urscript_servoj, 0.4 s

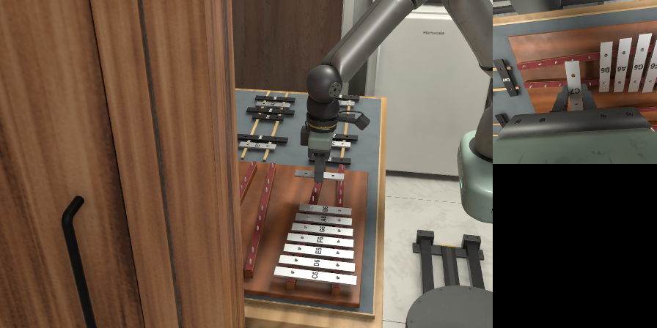R joints -16 31 23 99 -15 53 44, 477 289 961, 0 0 -100, -3 100 0, 24. Torso joints 515. Base. Camera 351 1443 1714, 21 -82 -53, -97 -23 -3
servoj([-0.2795, 0.5378, 0.4053, 1.7360, -0.2617, 0.9179, 0.7677])
rq_move(200)
set_torso([0.515])
set_base([0.000, 0.000, 0.0000])

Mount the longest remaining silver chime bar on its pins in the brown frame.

servoj([-0.3646, 0.5754, 0.3967, 1.7447, -0.2794, 0.8740, 0.8580])
rq_move(207)
